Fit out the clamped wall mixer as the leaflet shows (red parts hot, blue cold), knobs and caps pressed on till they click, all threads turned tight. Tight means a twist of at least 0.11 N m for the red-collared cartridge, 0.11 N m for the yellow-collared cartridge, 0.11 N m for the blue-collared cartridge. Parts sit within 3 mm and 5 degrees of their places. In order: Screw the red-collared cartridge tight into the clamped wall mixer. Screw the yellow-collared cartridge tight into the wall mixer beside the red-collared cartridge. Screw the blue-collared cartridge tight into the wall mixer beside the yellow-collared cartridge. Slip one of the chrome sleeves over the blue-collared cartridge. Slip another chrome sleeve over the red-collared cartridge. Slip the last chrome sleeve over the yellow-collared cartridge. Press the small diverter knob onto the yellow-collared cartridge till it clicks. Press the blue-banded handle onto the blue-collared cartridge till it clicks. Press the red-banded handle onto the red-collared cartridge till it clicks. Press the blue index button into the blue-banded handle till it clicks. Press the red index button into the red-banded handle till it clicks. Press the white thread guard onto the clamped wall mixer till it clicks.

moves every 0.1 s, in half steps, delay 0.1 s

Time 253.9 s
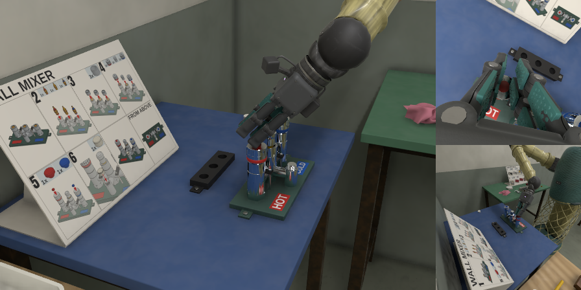C526 R520593457436575513519500598016e632495527

hold
R500510500500500500500
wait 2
R498502500
R498496500
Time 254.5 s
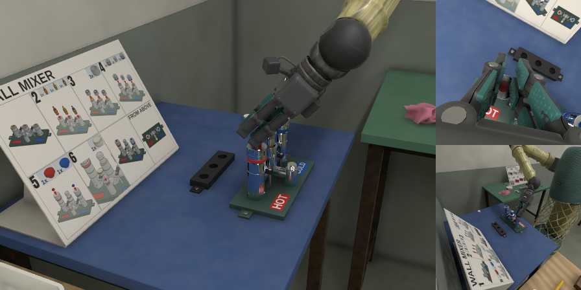C526 R521593457435575513519500598016e632495527

hold
hold
R500500500
hold
hold
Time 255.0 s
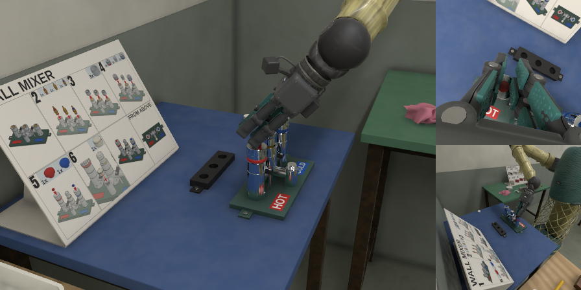C526 R520593457436576513519500598016e632494527

hold
R500500500500500500510
hold
hold
hold
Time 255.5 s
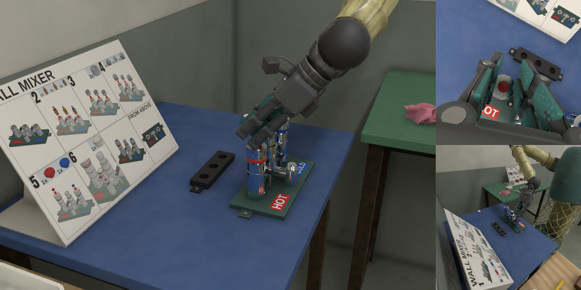C526 R520593457436576513519500598027e632494527

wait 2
R500466512500502500503
R500438533500506502505
R503448566500508502500
R504480593502510500503
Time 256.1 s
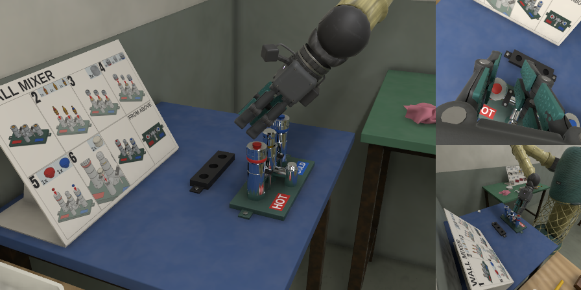C526 R521585462435575514522500598032e638489530

R501504610502510502500
R501522610500510502500
R504528605500510502500
R504532605502510502505
